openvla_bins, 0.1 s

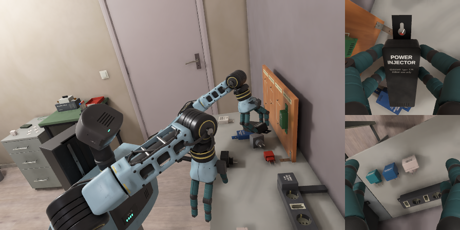R 104 217 583, 21 88 43, 50 -47 72, 112, tips 19 -66 131, 19 66 131, -19 66 131, -19 -66 131. L 364 48 910, 46 88 13, -87 48 -14, 39, tips 18 27 130, 19 -29 131, -19 -28 131, -19 27 131. Base. Camera 688, -21 -88 -43

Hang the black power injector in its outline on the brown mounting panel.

128 128 128 128 128 128 255 128 128 128 128 128 128 128 128 128 128 128 128 130 115 140 118 128 120 56 128 128 128 128 128 128 128 128 128 128 128 128 128 128 128
